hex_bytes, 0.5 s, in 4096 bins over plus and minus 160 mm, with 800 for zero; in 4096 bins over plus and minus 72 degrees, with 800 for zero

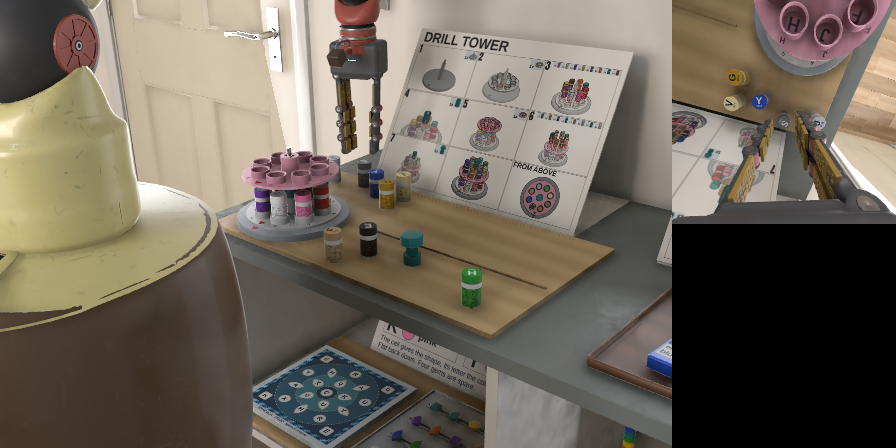R 24 452 1418, 0 100 -2, -90 0 43, 36. Base. Camera 550, -2 40 92, 100 5 0

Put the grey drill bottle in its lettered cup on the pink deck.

7CF7F983B800800800BAE800800800
